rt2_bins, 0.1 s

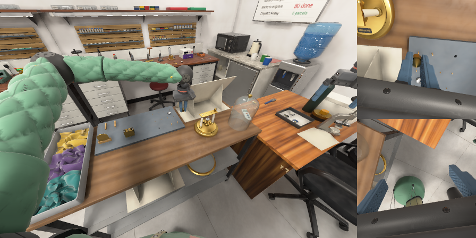R 618 -624 321, 1 0 -100, -40 -91 0, 110. L 720 15 172, 0 0 -100, -33 94 0, 14. Base. Head 4 41. Camera 146 1 602, 75 5 -66, 7 -100 0

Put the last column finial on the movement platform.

0 128 128 128 128 128 128 0 127 111 131 128 128 142 236 128 128 128 128 128
